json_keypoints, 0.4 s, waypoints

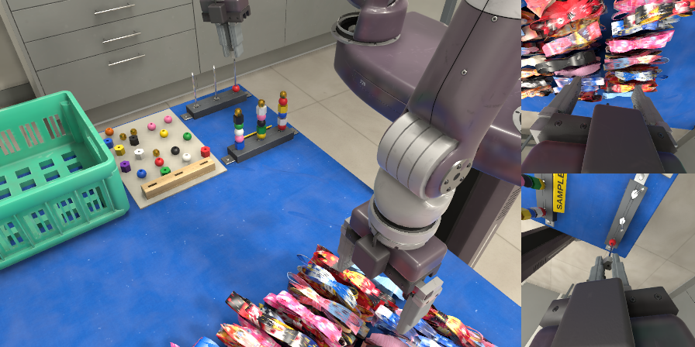R 209 -442 132, -8 12 -99, 54 -83 -15, 17. L 373 179 107, 0 0 -100, 0 -100 0, 94. Base. Camera 650 329 566, -41 -61 -68, -83 56 0
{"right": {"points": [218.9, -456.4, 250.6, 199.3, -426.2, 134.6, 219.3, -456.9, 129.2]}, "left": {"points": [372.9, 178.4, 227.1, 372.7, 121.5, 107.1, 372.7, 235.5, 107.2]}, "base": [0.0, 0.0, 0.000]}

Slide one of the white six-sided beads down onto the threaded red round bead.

{"right": {"points": [220.7, -456.9, 241.7, 205.6, -433.6, 124.5, 216.5, -450.4, 121.5]}, "left": {"points": [372.9, 178.2, 227.1, 372.8, 121.4, 107.1, 372.8, 235.4, 107.2]}}
